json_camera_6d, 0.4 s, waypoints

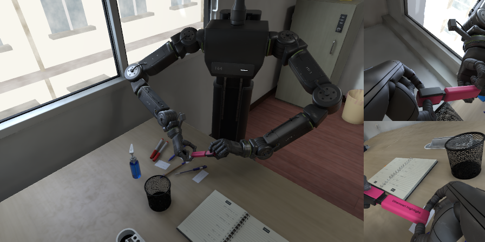R 53 146 980, 83 54 13, -37 73 -58, 10, tips 15 23 90, 15 54 91, 5 38 52, -9 36 47, -18 35 43. L 112 129 912, -82 54 16, 54 68 50, 4, tips 15 -27 91, 15 -50 92, 6 -38 53, -9 -36 47, -18 -35 43. Camera 774, -4 -81 -59
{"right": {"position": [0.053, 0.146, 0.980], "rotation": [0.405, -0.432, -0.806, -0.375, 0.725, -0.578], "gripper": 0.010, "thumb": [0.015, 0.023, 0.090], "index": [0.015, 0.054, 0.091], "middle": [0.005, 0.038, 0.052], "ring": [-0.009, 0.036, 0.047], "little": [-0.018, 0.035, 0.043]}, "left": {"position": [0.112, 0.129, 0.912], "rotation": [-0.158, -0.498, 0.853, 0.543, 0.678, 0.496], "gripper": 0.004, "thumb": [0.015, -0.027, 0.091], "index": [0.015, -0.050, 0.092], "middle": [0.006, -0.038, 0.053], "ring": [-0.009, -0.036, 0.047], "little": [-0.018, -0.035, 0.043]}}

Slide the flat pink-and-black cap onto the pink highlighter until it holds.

{"right": {"position": [0.056, 0.145, 0.977], "rotation": [0.264, -0.511, -0.818, -0.374, 0.728, -0.575], "gripper": 0.000, "thumb": [0.015, 0.030, 0.087], "index": [0.016, 0.046, 0.087], "middle": [0.005, 0.038, 0.052], "ring": [-0.009, 0.036, 0.047], "little": [-0.018, 0.036, 0.043]}, "left": {"position": [0.109, 0.130, 0.914], "rotation": [-0.158, -0.499, 0.852, 0.543, 0.677, 0.497], "gripper": 0.000, "thumb": [0.017, -0.046, 0.080], "index": [0.019, -0.031, 0.078], "middle": [0.006, -0.037, 0.053], "ring": [-0.009, -0.036, 0.047], "little": [-0.018, -0.035, 0.043]}}
